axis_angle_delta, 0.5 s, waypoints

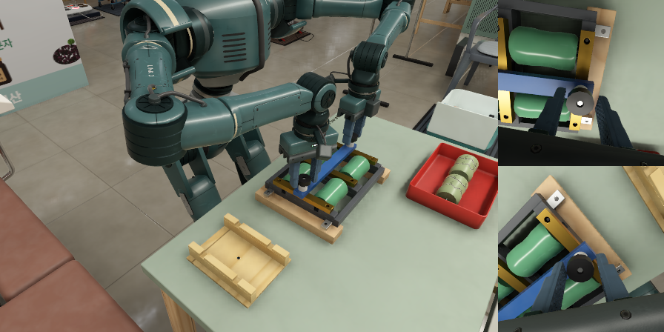R 385 -122 105, 0 0 -100, -45 -89 0, 39. L 383 104 105, 0 0 -100, 9 100 0, 39. Base. Camera 672 -632 600, -52 59 -62, 75 66 -1

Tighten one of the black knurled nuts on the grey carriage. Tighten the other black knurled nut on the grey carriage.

right position: 0.0 0.0 0.1; rotation: 0.00 0.00 1.00 63.0
left position: -0.1 -0.1 0.1; rotation: 0.00 0.00 1.00 63.0
base: 0.0 0.0 0.0
